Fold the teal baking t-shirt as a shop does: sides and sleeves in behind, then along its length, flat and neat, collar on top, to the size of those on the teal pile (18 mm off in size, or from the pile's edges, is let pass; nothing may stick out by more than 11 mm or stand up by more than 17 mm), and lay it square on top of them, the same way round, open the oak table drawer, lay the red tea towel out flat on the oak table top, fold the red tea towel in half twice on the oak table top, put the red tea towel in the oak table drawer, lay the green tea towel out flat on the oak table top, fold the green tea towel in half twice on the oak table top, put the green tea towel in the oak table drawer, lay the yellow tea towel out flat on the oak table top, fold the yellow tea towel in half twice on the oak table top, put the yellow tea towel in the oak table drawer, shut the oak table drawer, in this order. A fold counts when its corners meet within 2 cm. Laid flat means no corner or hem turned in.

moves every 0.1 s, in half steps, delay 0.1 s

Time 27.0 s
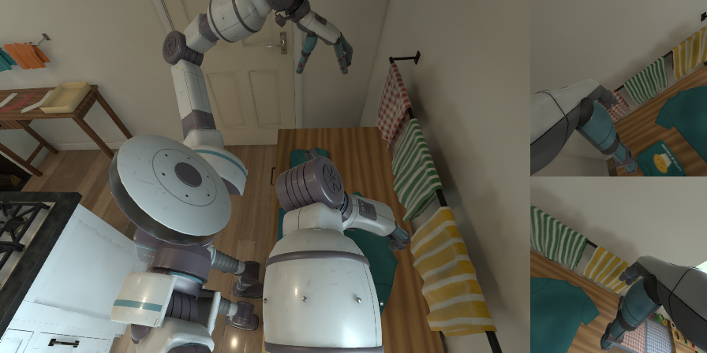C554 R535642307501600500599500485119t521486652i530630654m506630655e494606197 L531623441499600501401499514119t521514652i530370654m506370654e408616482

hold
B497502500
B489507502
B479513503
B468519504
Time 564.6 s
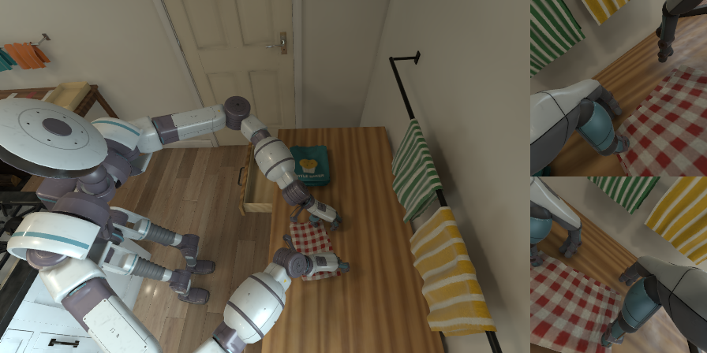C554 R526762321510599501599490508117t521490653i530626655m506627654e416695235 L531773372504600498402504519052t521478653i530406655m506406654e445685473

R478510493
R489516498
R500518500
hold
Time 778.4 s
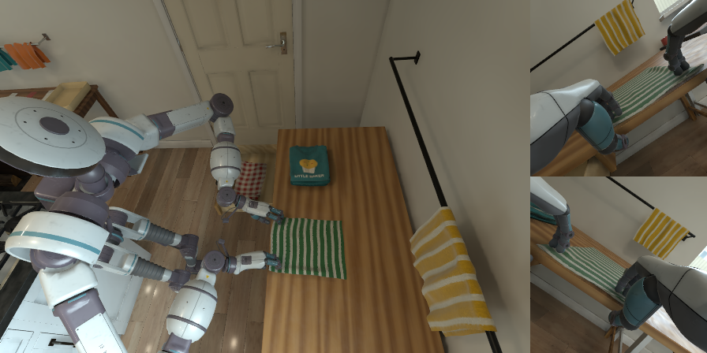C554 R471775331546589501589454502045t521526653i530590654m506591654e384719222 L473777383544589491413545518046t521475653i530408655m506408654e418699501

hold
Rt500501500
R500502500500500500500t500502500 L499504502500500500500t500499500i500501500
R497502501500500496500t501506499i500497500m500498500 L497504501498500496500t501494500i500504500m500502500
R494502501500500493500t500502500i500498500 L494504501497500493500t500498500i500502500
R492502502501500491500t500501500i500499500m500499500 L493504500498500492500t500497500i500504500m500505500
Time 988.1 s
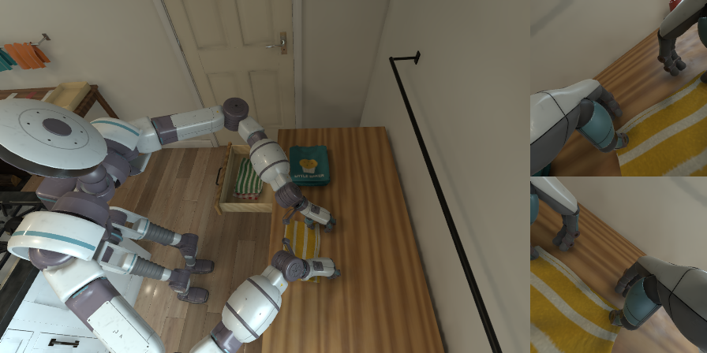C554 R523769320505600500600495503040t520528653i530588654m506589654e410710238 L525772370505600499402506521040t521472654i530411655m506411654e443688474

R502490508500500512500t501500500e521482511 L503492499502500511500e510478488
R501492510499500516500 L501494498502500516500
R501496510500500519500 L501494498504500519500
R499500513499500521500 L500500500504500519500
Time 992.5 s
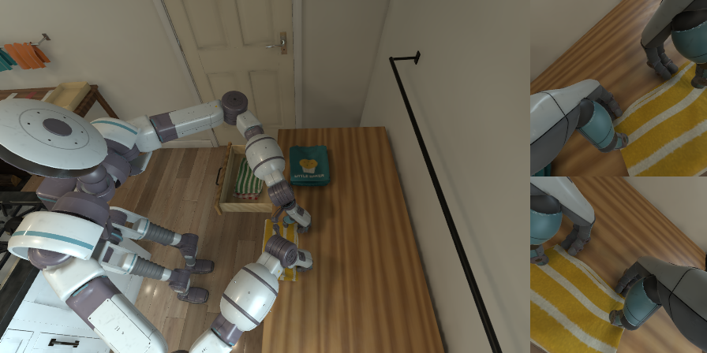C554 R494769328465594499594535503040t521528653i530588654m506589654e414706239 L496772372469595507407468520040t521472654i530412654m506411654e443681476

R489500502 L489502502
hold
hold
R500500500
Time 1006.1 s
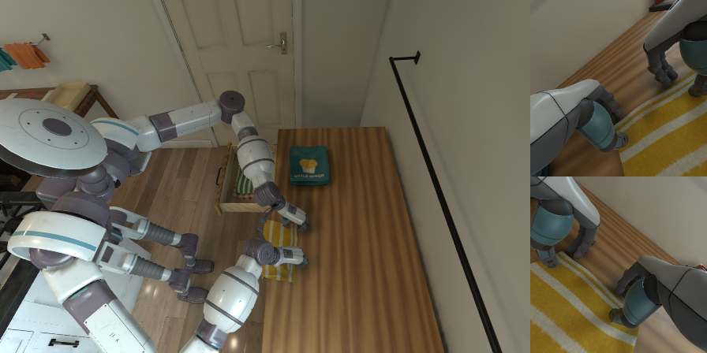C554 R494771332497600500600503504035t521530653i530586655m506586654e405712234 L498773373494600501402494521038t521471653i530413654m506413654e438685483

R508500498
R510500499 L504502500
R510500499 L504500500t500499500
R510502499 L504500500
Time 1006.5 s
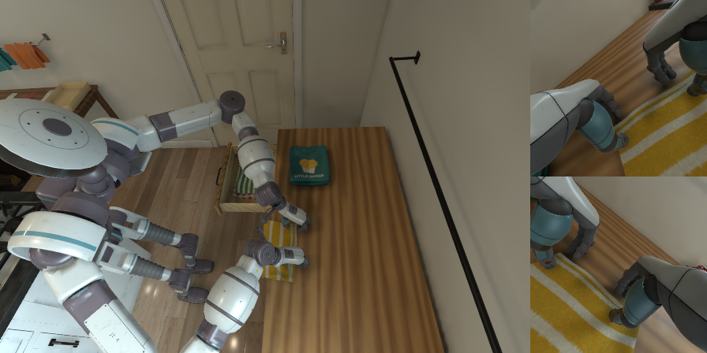C554 R495771332497600500600503504036t521530653i530586655m506586654e405712234 L498773373493600502402493521040t521473654i530413654m506413654e438685482

R508500498t500502500i500498500m500499501 L506500499t500497499m500501500
R507500500t500503500m500500501 L506502499t500497499m500500501
Rt500508499i500496499m500499500 L506502499501500503500t500492499i500503500m500502500
R504502500t500503500i500498500m500497500 Lt500497500i500502500m500502500
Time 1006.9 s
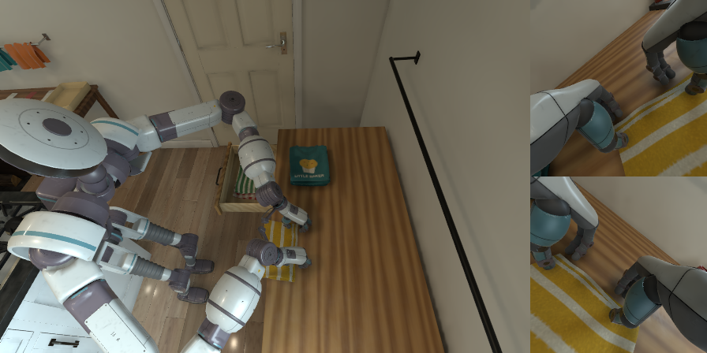C554 R497771331497600500600503504034t522531653i530585655m506586655e406711235 L499773373493600502402493521037t522471653i530413654m506414654e439685482

R504502500t500503499i500498499m500498499 L504500498t500496501i500503501m500505500
R504502500t501508498i500495499m500496499 L506500499t500498500i500503500
R504500500t500501500i500499500m500498500 L506500499t500497500i500501500m500501500
Rt500503500m500499500 L506502499501500503500t501490498i500506499m500503499
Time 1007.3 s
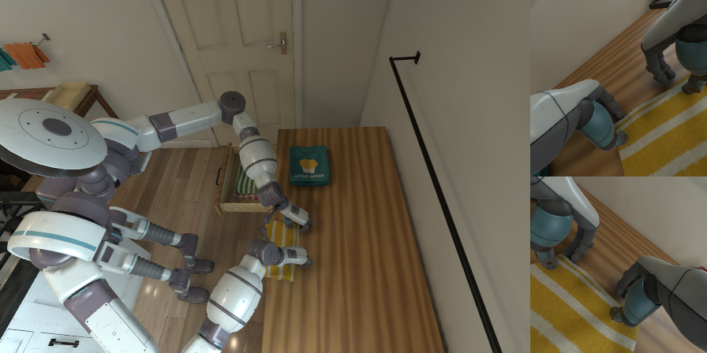C554 R498771332497600500600503504026t522536653i530581654m506583654e406712235 L500773372491600502403491521030t521467654i530417655m506418655e439685481

Rt500508498i500496499m500497499 Lt501484496i500510498m500505498
Rt500498500i500502500m500501500 L503500499t501482495i500511497m500507498
Rt500503500i500498500m500498500 Lt501487496i500508497m500506498
Rt499494502i500502501m500500501 Lt500495499i500504499m500503499
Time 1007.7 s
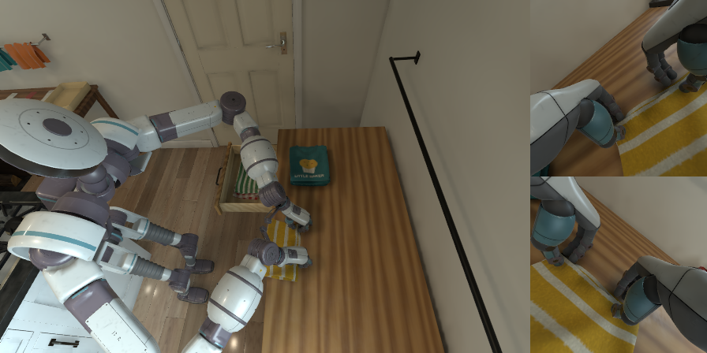C554 R498771332497600500600503504018t522541652i530579653m506580653e407712235 L501773372490599502403490521008t522453650i530426653m506423653e440684481

Lt500501501i500500501m500501500
Lt500504502i500499501m500499501
Rt500497500 Lt499506502i500498501m500500501
Rt500497500 Lm500500501
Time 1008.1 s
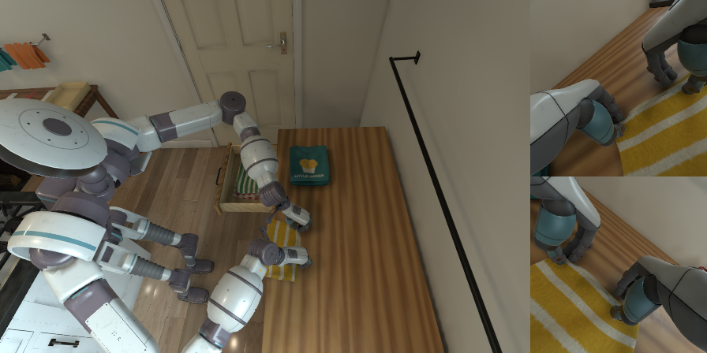C554 R498771332497600500600503504024t521536653i530580654m506580654e406712235 L501773372490600502403490521006t522452651i530427653m506424653e440684481

Lt499505502i500498501
Li500498501
Lt500503501
hold
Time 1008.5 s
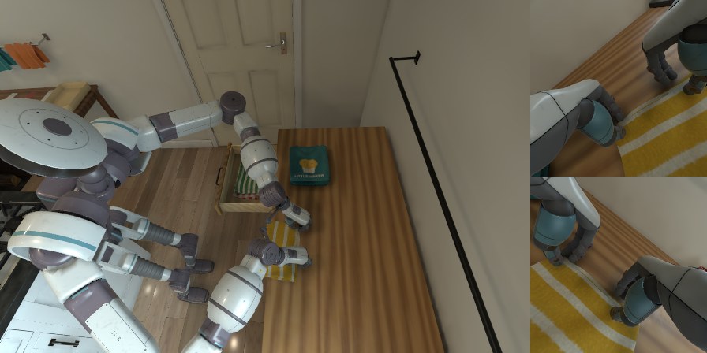C554 R498771332497600500600503504025t521535653i530580654m506580654e406712235 L501773372490600502403490521013t521458653i530424654m506425654e440684481

hold
hold
Rt501500500
Lt500502501m500500501
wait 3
Lt500504500i500498501m500498500
Lt500506500i500496501m500496500
Lt500507500
Rt500501500 Li500498500
Lt501503500
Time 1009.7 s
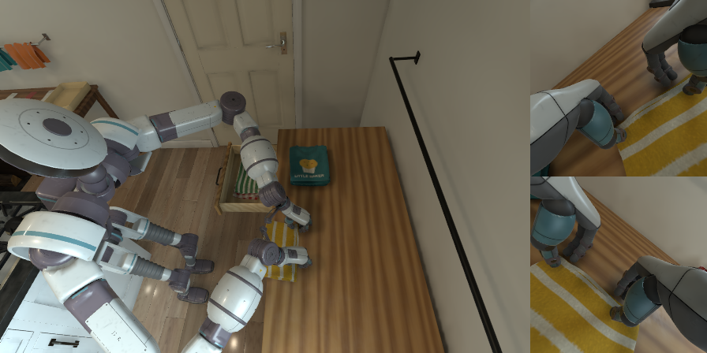C554 R498771332497600500600503504025t522535653i530580654m506580654e406712235 L501773372490600502403490521021t521463653i530422655m506421655e440684481

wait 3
Lt500500501
Lt500499501i499499500
hold
Lt500498500
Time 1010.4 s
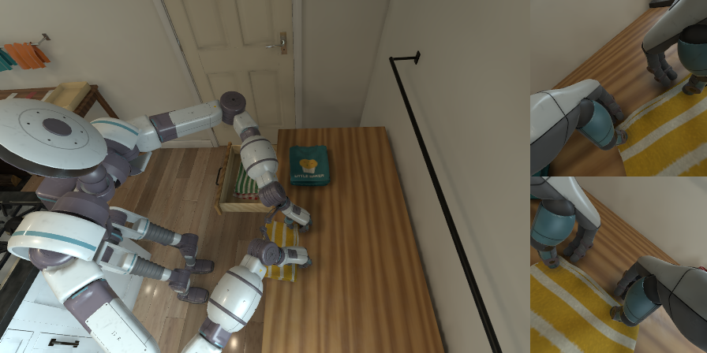C554 R498771332497600500600503504025t522535653i530580654m506580654e406712235 L501773372490600502403490521024t522465654i529420655m506421655e440684481

hold
Rt500502500i500499500m500499500 Li501500500
R503502499t500504500
Rt500501500m500499500 Lt500498499
Rt500504499i500499500m500499500
Rt499500500 Lt499499499
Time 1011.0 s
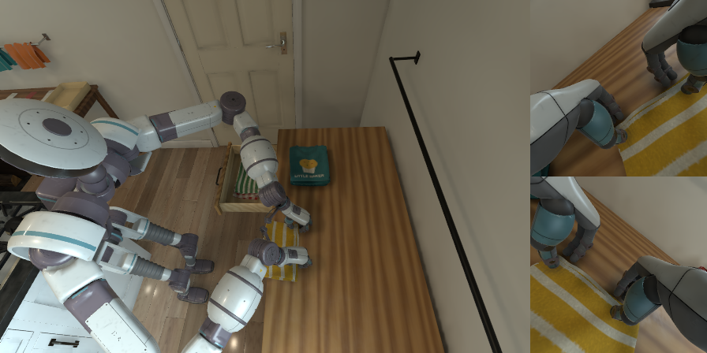C554 R498771332497600500600503504022t522537653i530579654m506579654e407712235 L501773372490599502403490521023t522463653i530420655m506421655e440684481

hold
R500500500
Rt500499500 L500500500
hold
hold
Lt500500501
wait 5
Lt501501500
hold
hold
Ri500501500 Lt500499500i500502500m500501500
R502502501t500504500i500499500m500499500 Lt500497500m500502500
R503502499t500501500i500500501 L503500499t500497499m500501499
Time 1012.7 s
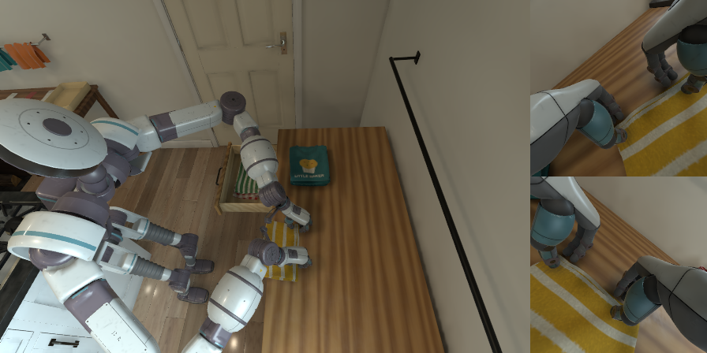C554 R498771332497600500600503504021t521537653i530579654m506579654e407712235 L501773372490599502403490521022t522463654i530421655m506421655e440684481

R503500499i500499500m499500500 Lt500491498i500505499m500503499
Rt501507498i500496499m500497499 L503502499499500502500t500497500i500502500m500501500
Rt500501500i500498500m500499500 Lt500494499i500504499m500502500
Rt500503500i500498500 L500500500t500503501i500499501m500500501
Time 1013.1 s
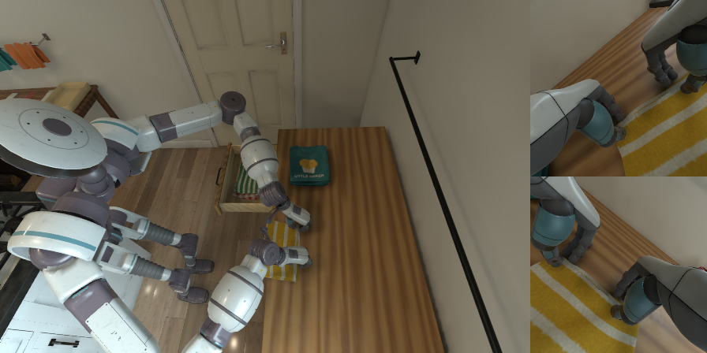C554 R499771332497600500600503504018t521539653i530577654m506578654e407712236 L501773372490599502403490521013t522457652i530425654m506423654e440684481

Rt500508498i500495498m500498499 Lt500504500i500499500
Rt500499500i500499500m500499500 Lt500505501
Rt500502500i500498500 Lt500504501
Rt500504499i500497500m500499500
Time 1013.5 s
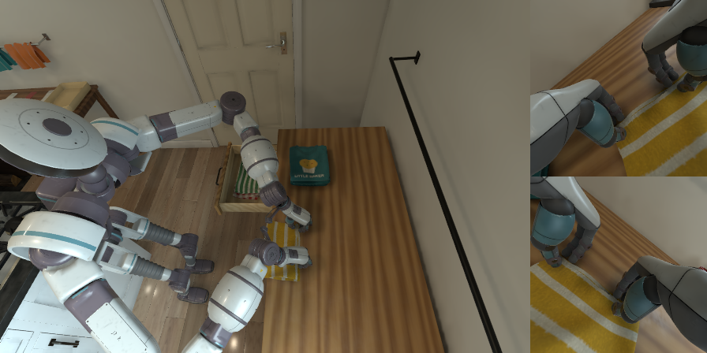C554 R499771332497600500600503504009t522545652i529573653m506576654e407712236 L501773372490599502403489521016t521460653i530424654m506423655e440684481

R500502500499500502500t501508498i500495498m500497499
Rt500505499i500497499
Rt500500501i501500500m500499500
Rt500497501i500502501 Lt500500499
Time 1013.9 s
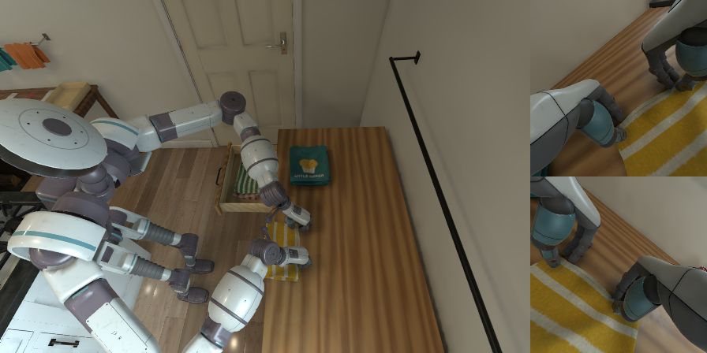C554 R499771332496600500600504504003t522548651i529570653m506574653e407712236 L501773372489599502403489521018t521462654i530424654m506423655e440684481

R500500500t500497501 Lt500499499
Rt500497501
Rt499497501 Lt500499500
Ri500501501m500500501
hold
Li500499500m500499499
R504500500499500497500t500497500 L500498500499500494500t500502500i500497500m500498499
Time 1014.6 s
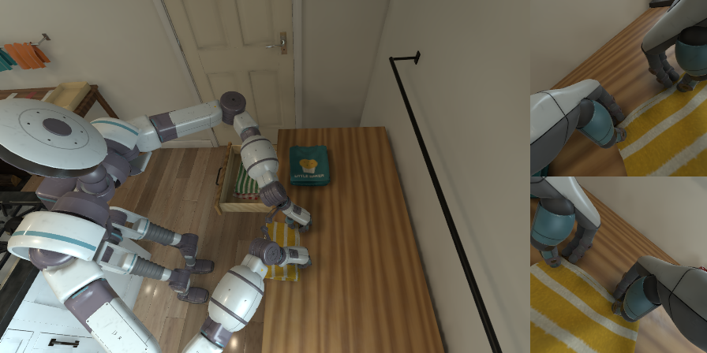C554 R499771332496600500600504504008t522545653i529573654m506574655e407711236 L501773372489599502403489521017t521461653i530424654m506423655e440684481

R512498500500500496500 L498496499499500487500t500501500i500499500m500499500
R513496501t500495501i500504500m500503500 L498494499498500489500t500504500i500496500m500497500
R513496501500500504500 L501494498499500497500t500501500i500499500m500499500
R510494499499500513500t500496500i500504500m500504500 L504492500501500506500t500504500i500496500m500496500
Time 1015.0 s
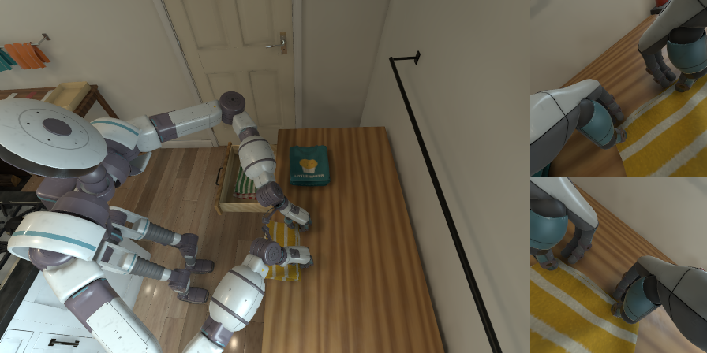C554 R501770332496600500600504504015t521540653i530576654m506576655e408711237 L501772372495600501402495521023t521464653i530421654m506421654e439685482

R507494497499500523500t500498500m500502500 L507490500502500508500t500501500i500499500m500499500
R503494492499500528500t500497500i500502500m500502500 L506488499502500508500t500504500i500496500m500496500
R500500486499500528500t500498500i500502500 L503490499502500508500t500501500i500499500m500499500
R494500487498500522500t500497500i500503500m500503500 L501492498501500506500t500504500i500496500m500496500
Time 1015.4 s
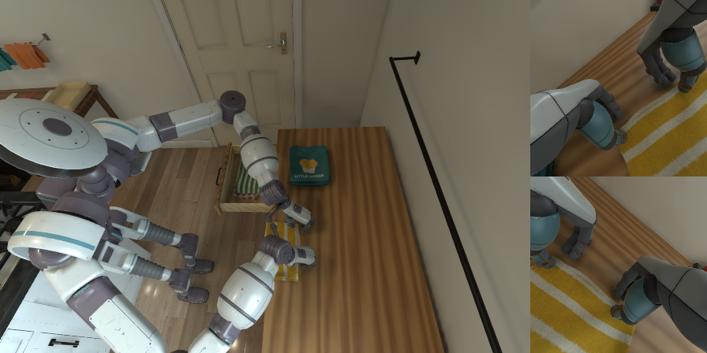C554 R501770330480598499598520503020t521538653i530578655m506578655e412709240 L502770372490599502403490521028t521466653i530418654m506418654e440684481

R487498494500500512500 L498492499t500501500i500499500m500499500
R482498498t500497500i500503500m500503500e495496492 L498494499t500504500i500496500m500496500
R479500499t500499500e491496487 L497494501t501501500i500499500m500499500
R483500501499500497500t500497500i500503500m500503500e490498489 L498496499499500497500t501504500i500496500m500496500
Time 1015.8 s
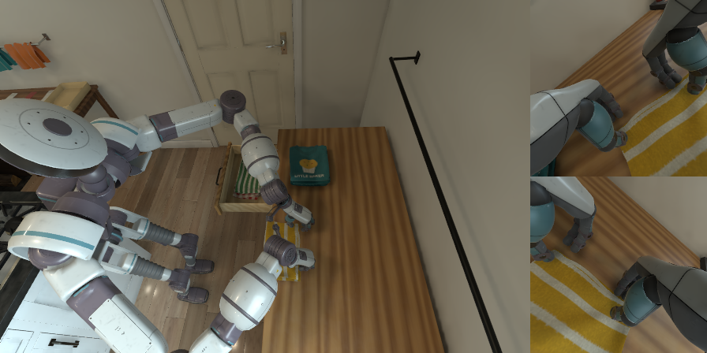C554 R497769329473596499596527503027t521534653i530582655m506582655e413707239 L502768372489599502403488521035t521469653i530414654m506414654e440682480

R486500500500500496500t500494500i500505500m500506500e492500490 L497496501
Ri500505500 Lt500503500
Ri500504500
R500500500m500502500
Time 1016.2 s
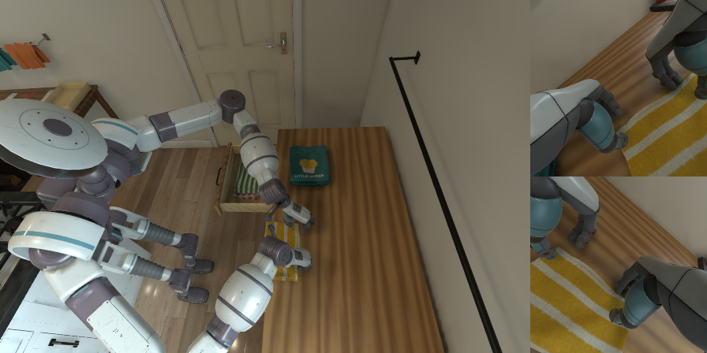C554 R495769329475597499597525503037t521529653i530587655m506587654e411708238 L501768372490599502403490521040t522472653i530412654m506412654e440683481

hold
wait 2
R496502500
R492502502
R490500501
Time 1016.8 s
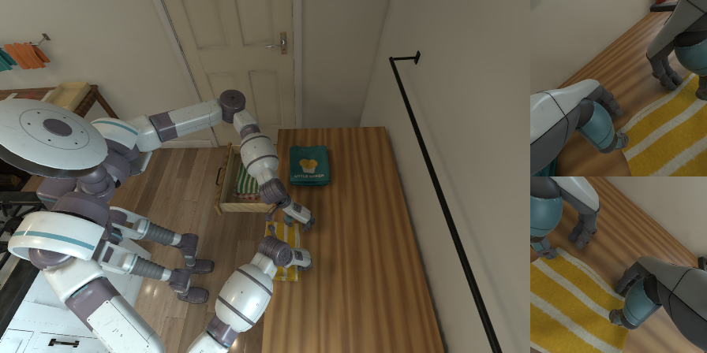C554 R495769329475597499597525503039t521529653i530588655m506588654e411708237 L501768372490599502403489521040t521472653i530412654m506412654e440682481

R489500502
R490500501
R490502501
hold
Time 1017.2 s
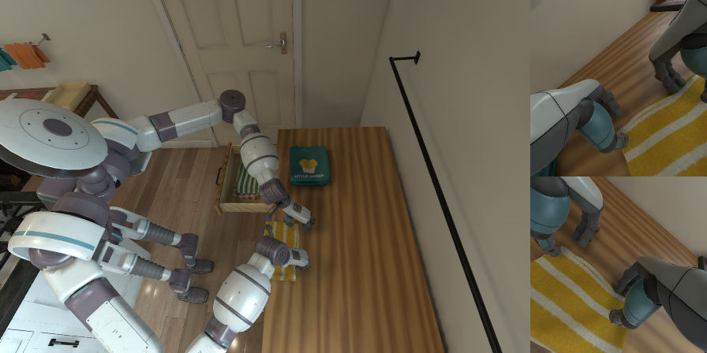C554 R493769329475597499597525503039t521529653i530588655m506588654e410708237 L501768372490599502403489521040t521472653i530412654m506412654e440683481

hold
hold
R503494499i501500500 L497498501
R503488499 L493494503499500497500e497492505
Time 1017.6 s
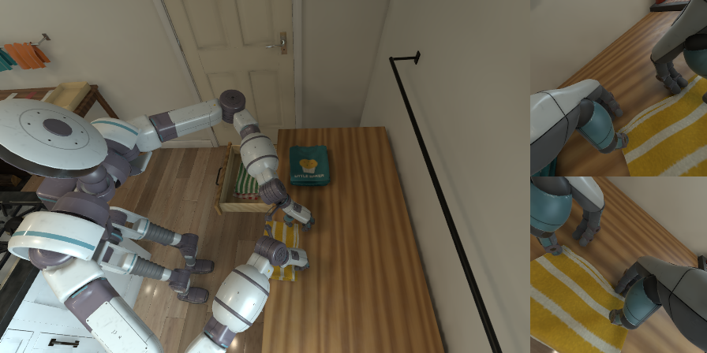C554 R492769329475597499597525503039t521529653i530588655m506588654e410708236 L501768372490599502403489521040t521472653i530412654m506412654e440682481

R501482498 L488492504499500494500e494494510
R498480499499500497500t500499500i500501500 L480490506497500493500i500499500m500499500e489496517
R488484497499500490500i499501500 L469494508498500492500
R476484497500500481500t500498500m500501500 L461494508498500492500t500501500
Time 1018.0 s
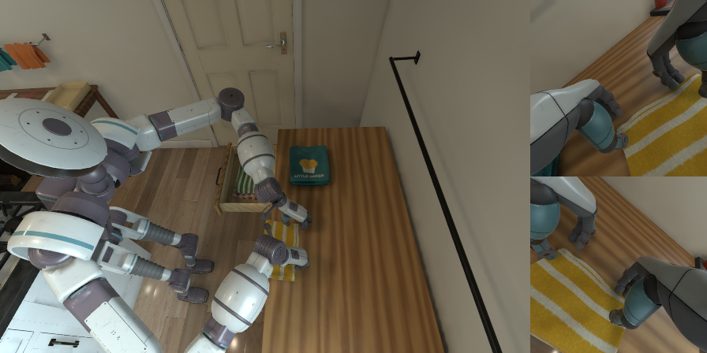C554 R492766329477597499597523503040t521528653i530588655m506588654e410706236 L498766373494600501402494521041t521472653i530411654m506411654e438682483

R462490497501500477500 L449496505498500492500
R453490499502500475500i500501500m500502500 L444496506498500492500t500501500m500499500
R446494499501500477500m500501500 L440498509500500493500t500501500e482506524
R444494498501500477500t501499500i500502500m500501500 L441500510498500492500t500501500i500499500m500499500e481506521
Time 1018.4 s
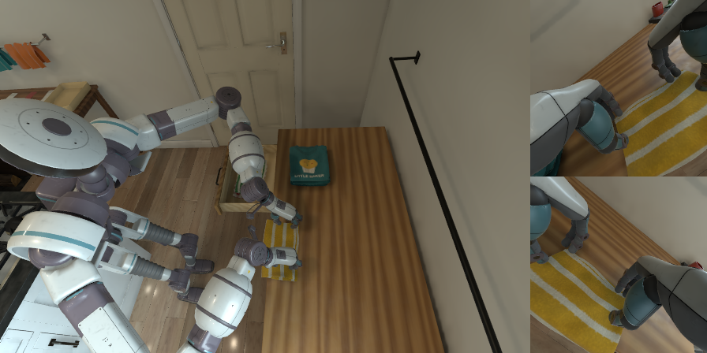C554 R485763329494600500600506503042t521527653i530589655m506590654e402708229 L487765374501600499402501521042t521473653i530411654m506410654e434684489

R446498499502500478500i500501500 L445500508499500490500t500501500e481508521
R449500498502500478500t500498500i500501500m500501500 L448500507498500489500t500502500i500498500m500498500e480514520
R449508498501500477500t500498500i500501500m500502500 L448508507497500482500e477526521
R449512498500500474500 L450514508496500473500t500502500i499498500e473538520
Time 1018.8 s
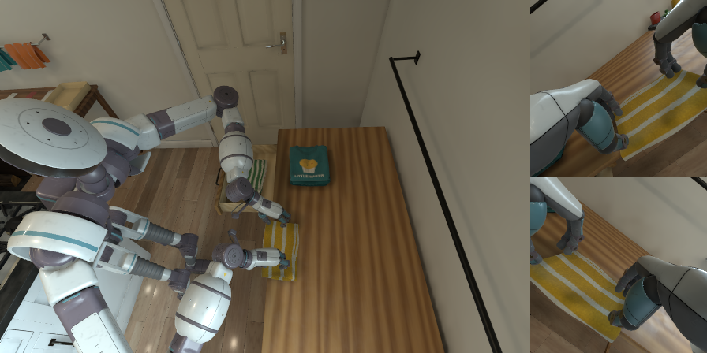C554 R473763328514599501599486503045t521525653i530591655m506591654e389711221 L475765376512599497403512521046t521475653i530409654m506408654e428687495

R451516499501500472500t500498500i500502500m500502500 L451516506495500471500t500502500i499498500m500498500e471544519
R453520499501500472500 L455520504493500470500t500502500i500498500e471548515
R462522500501500472500t500497500i500503500m500502500 L465522503493500470500t500503500i500498500m500498500
R473524497500502471500e459528493 L475524503493500470500
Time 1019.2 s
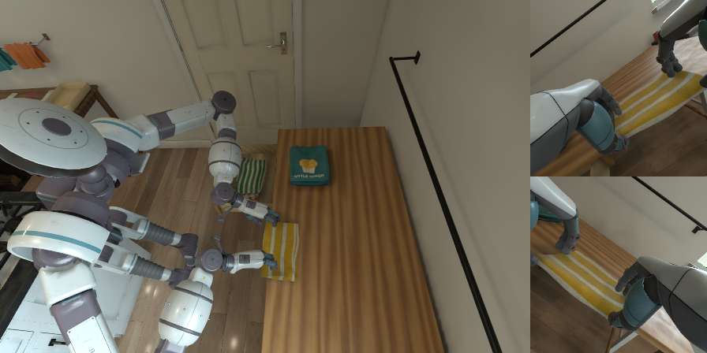C554 R465765328532595501595468503049t521524653i530593655m506593655e381715218 L466767377531595493407532520049t521477653i530407654m506407654e424694498

R482524498501502469500 L483524504493500470500i500499500m500499500
R490524501502500468500m500501500 L490522501493500470500t500501500i500499500m500499500
R492524502502500468500 L494522501494500468500i500499500e484542495
R493524500501500469500 L494522501494500468500e487540491
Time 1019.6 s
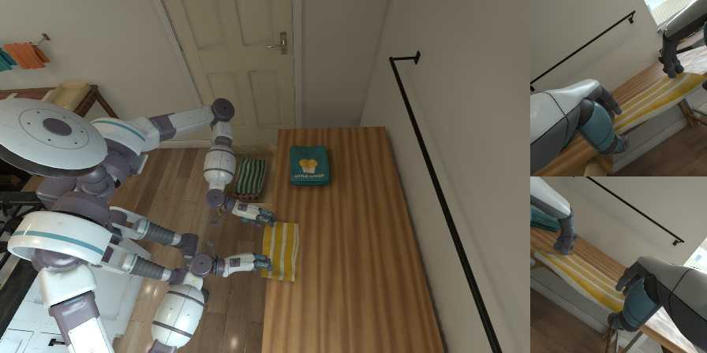C554 R462770328555584502584445502052t521522653i530595655m506595655e370723218 L464772377554584488418555518053t521479653i530405654m506405655e418707499

R496522500501500472500 L496522500495500471500e487540491
R497520501502500475500t500499500i500501500m500501500 L497520501495500475500t500501500i500499500m500499500e488536490
R497516501500500481500 L499516502496500481500e491526492
R499512502500500486500 L500510500497500486500e495518492
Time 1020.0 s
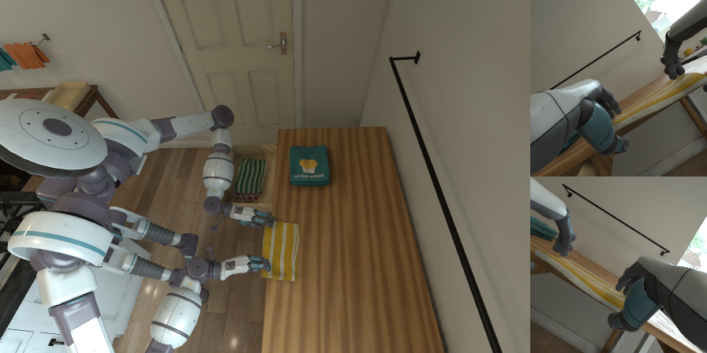C554 R462773328569573502572431502054t521521653i530595655m505595655e365728219 L463775377568572485430569515054t521479653i530405654m505404655e415714497

L501506498498500492500
L500504500
R501500498
hold
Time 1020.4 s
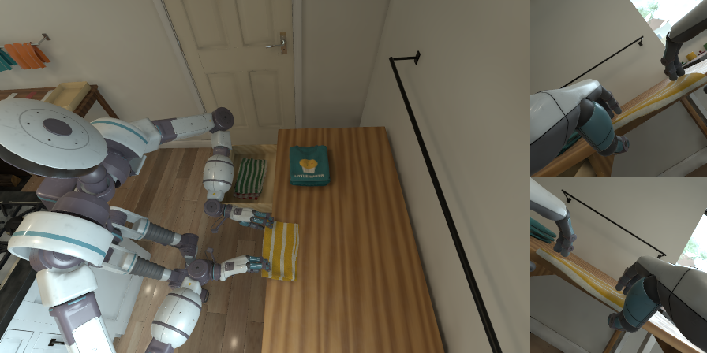C554 R462774328571570502570429502054t521521653i530595655m505596655e365729220 L464775377570569485432572515055t521479653i530404654m505404655e415715497

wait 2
R500504500499500490500t500502500i500499500m500499500 L500504500500500493500t501499500m500501500
R500508500501500479500t501506500i500497500m500498500 L500506500497500486500t501495500i500503500m500502500
R500512500502500475500t500502500m500497500e491522513 L499508497496500481500t500499500i500501500
R502510501501500472500t500505500i500497500e497520515 L501506498494500480500t500497500i500504500m500504500
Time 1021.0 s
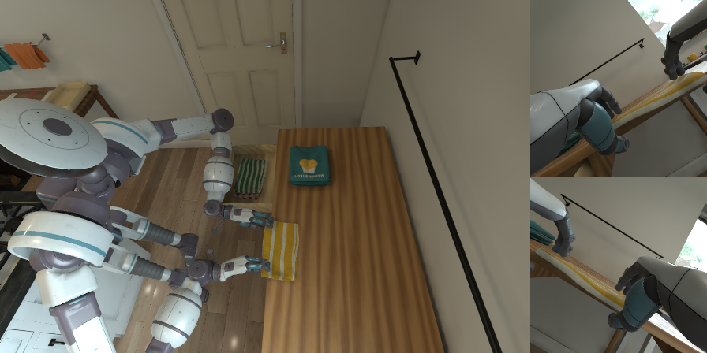C554 R462774328576565503565424502051t521523653i530594655m505595655e363731221 L464776377574566484436575514053t521478653i530405654m506405655e414717496

R502510501500500474500t500501500i500499500 L500506500496500481500i500501500m500501500
R502510501502500475500t500502500i500496500m500496500 L500506500496500483500t500493499i500505499m500502499
R502510501502500475500t500503500m500498500 L499504497496500483500t500499500i500502500m500502500
R502508501501500477500t500501500i500499500 L500504500496500483500t500497500i500504500m500505500e503516485
